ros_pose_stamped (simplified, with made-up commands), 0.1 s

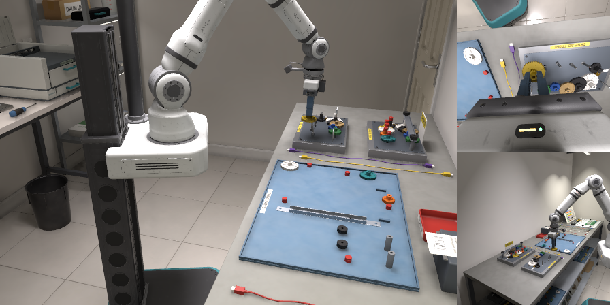R 533 135 133, -1 0 -100, 33 94 -1, 13. Base. Camera 174 -1234 615, 5 91 -42, 100 -5 0
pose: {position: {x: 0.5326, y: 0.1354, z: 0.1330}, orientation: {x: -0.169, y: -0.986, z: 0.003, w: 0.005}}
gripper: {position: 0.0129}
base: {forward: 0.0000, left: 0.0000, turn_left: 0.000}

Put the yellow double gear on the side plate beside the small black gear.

pose: {position: {x: 0.5555, y: 0.1822, z: 0.1329}, orientation: {x: -0.169, y: -0.986, z: 0.000, w: 0.004}}
gripper: {position: 0.0000}
